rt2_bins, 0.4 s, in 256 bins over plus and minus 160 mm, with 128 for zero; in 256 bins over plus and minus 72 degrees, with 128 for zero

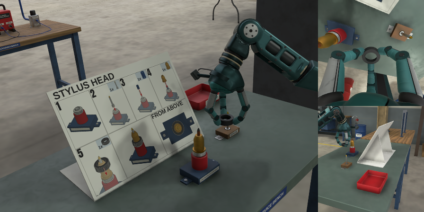R 475 282 981, 0 1 -100, -25 -97 -1, 38, tips 0 -27 152, 24 14 151, -24 14 151. Camera -39 997 1448, 67 -60 -43, -69 -71 -8

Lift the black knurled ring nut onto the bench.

0 128 127 70 128 128 128 214 128 127 128 129 128 129 127 128 128
